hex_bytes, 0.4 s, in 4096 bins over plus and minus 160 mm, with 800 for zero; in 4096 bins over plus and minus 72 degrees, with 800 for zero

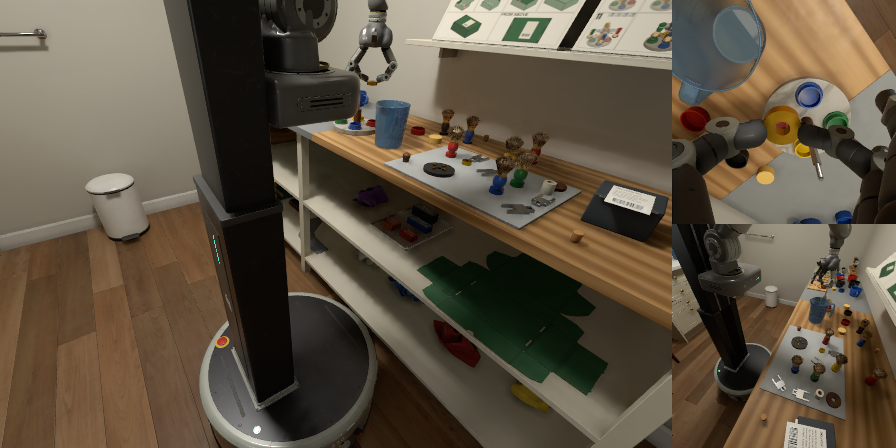R 135 173 1210, 0 100 -1, -98 0 20, 27, tips 0 -27 159, 30 94 176, 0 22 161, -30 106 172. Base. Camera 1226, 2 55 84, 100 -3 0

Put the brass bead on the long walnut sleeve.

427A5C8047FA8037F5EC7800800800800800800800800800800800800800800800
